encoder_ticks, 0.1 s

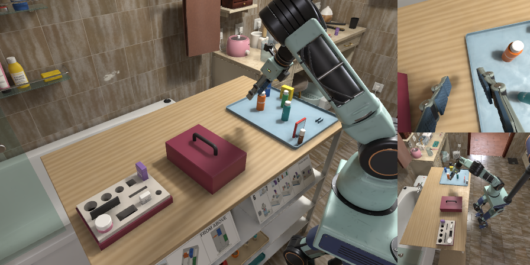R joints -10 44 -75 115 -96 -58 -90, 464 -338 176, 48 -12 -87, -25 -97 -1, 54. Torso joints 384. Base. Camera 126 610 706, 44 -67 -60, -85 -53 -3
1931,2550,1194,3353,950,1383,1023,54,384,0,0,2048

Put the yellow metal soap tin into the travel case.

2048,2579,1232,3285,961,1343,989,54,384,0,0,2048
